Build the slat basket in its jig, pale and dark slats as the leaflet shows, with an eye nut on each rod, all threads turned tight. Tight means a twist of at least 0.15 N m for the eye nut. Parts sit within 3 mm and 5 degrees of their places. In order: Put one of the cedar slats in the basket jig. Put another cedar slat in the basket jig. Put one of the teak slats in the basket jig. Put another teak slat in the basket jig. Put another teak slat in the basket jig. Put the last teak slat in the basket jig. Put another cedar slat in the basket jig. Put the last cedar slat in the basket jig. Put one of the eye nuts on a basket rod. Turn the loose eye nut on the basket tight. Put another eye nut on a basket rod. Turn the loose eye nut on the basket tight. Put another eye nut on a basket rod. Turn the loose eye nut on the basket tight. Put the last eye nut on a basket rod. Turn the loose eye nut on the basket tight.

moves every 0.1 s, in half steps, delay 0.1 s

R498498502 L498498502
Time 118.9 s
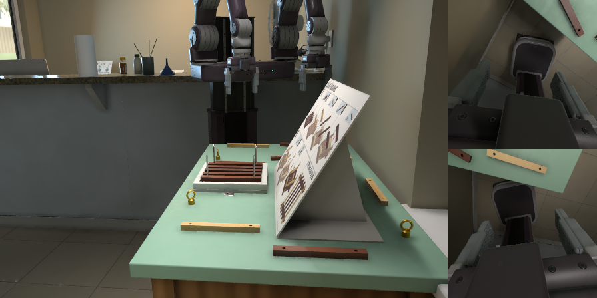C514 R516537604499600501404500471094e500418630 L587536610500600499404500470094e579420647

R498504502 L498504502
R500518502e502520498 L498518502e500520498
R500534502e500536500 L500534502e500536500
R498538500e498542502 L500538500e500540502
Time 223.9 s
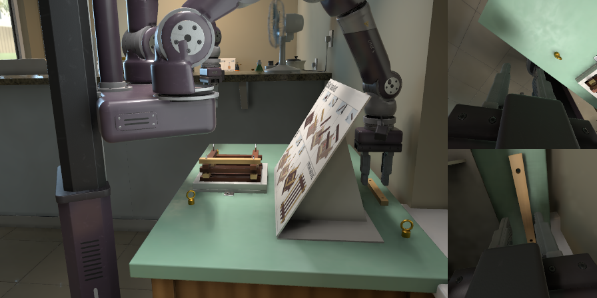C514 R587580462500600500599500485035e548465452 L489545574500600499535499406036e465428548

R498516500
hold
hold
hold
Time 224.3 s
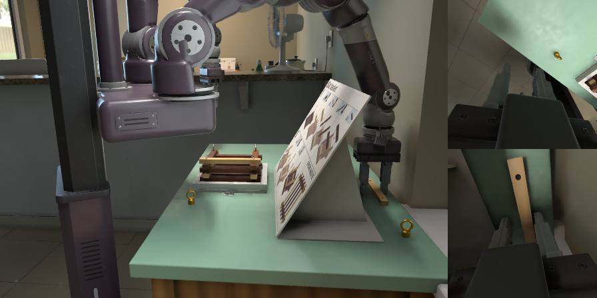C514 R587584462500600500599500485035e549469453 L489545574500600499535499406036e465428548

R500498500500500500464
hold
hold
hold
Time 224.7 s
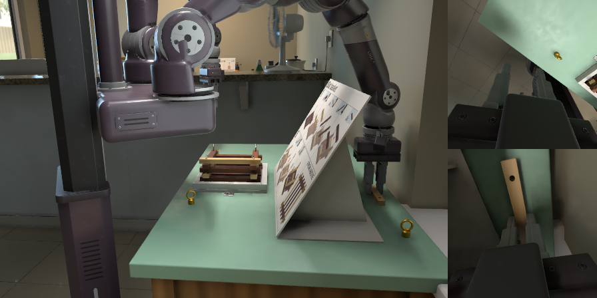C514 R587584462500600500599500485014e549469453 L489545574500600499535499406036e465428548

R498494498
R498470498
R498440498
R497416497
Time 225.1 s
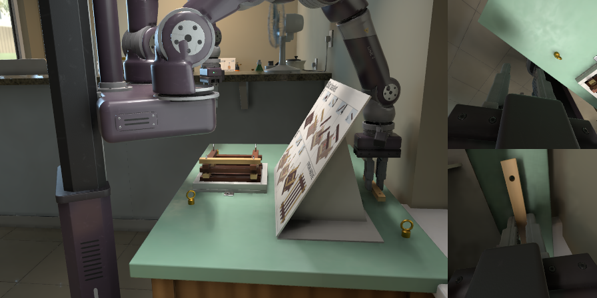C514 R587578462501600500599500485014e547464452 L489545574500600499535499406036e465428548

R495404495
R494398493499500496500
R496398489498500490500
R493398485497500488500
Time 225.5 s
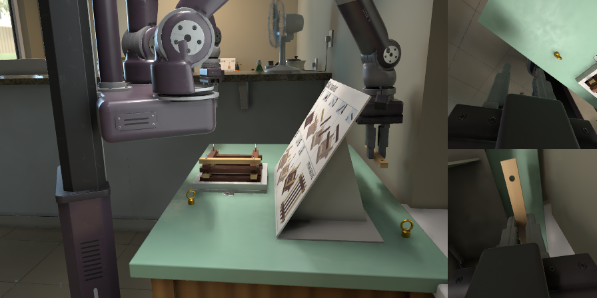C514 R586556461505600500599495485014e538447450 L489545574500600499535499406036e465428548

R490398484498500490500
R491398486498502490500
R488398484497500488500
R485398485497500488500
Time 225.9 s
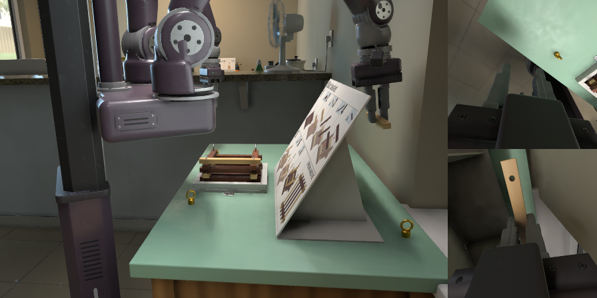C514 R584534457514599498598486485014e524432446 L489545574500600499535499406036e465428548

R477400487497500488500
R463406489
R450414494
R432438508
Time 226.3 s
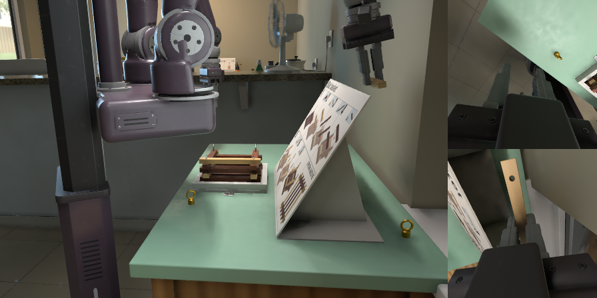C514 R576514455520598497597480485014e507422443 L488545574500600499535499406036e465428548

R415464522
R407486532
R406502538500502502500
R413516543504510507500
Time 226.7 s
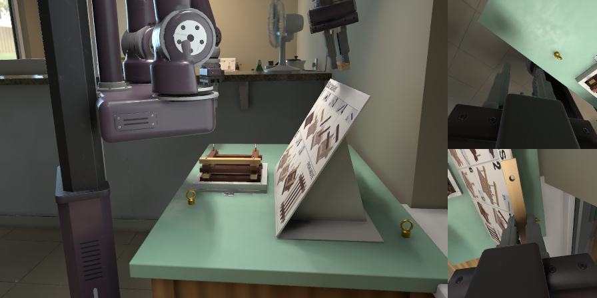C514 R557510462521598496597479485014e491418441 L488545574500600499535499406036e465428548

R420528546507520513500
R430540546509528514500
R436546546509532514500
R436548546507534515500
